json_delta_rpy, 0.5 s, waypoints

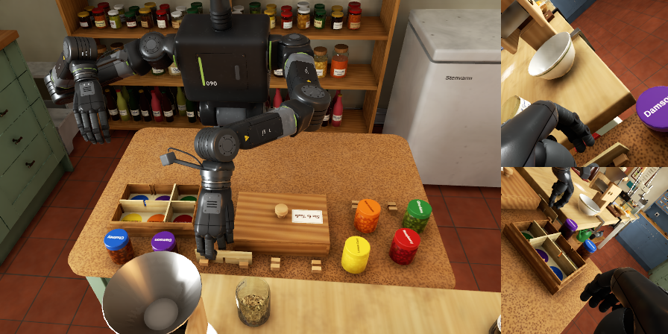R 420 -271 997, 13 6 -99, 92 38 14, 60, tips 14 9 124, 21 84 125, 4 84 125, -13 85 122, -28 87 109. L 712 65 924, -4 1 -100, -100 -1 4, 19, tips 15 -30 125, 23 -64 125, 7 -64 125, -10 -40 66, -21 -39 60. Base. Camera 1209 225 1590, -75 -10 -66, -11 99 -3

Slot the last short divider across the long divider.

{"right": {"position": {"x": 0.0, "y": -0.1, "z": 0.0}, "rotation": {"roll": -0.1, "pitch": 0.0, "yaw": 0.0}, "grip": 0.63, "thumb": {"thumb_x": 0.1, "thumb_y": -0.2, "thumb_z": 0.0}, "index": {"index_x": 0.0, "index_y": 0.3, "index_z": 0.0}, "middle": {"middle_x": 0.0, "middle_y": -0.3, "middle_z": 0.1}, "ring": {"ring_x": 0.0, "ring_y": -0.6, "ring_z": 0.0}, "little": {"little_x": 0.1, "little_y": 0.0, "little_z": 0.0}}, "left": {"position": {"x": 0.2, "y": 0.7, "z": -26.7}, "rotation": {"roll": 0.0, "pitch": 0.0, "yaw": 0.5}, "thumb": {"thumb_x": 0.0, "thumb_y": -0.3, "thumb_z": 0.0}, "index": {"index_x": 0.0, "index_y": -0.1, "index_z": 0.0}, "middle": {"middle_x": -0.1, "middle_y": 0.2, "middle_z": -0.3}, "ring": {"ring_x": 0.0, "ring_y": -0.1, "ring_z": 0.0}, "little": {"little_x": 0.3, "little_y": -0.3, "little_z": -0.3}}}
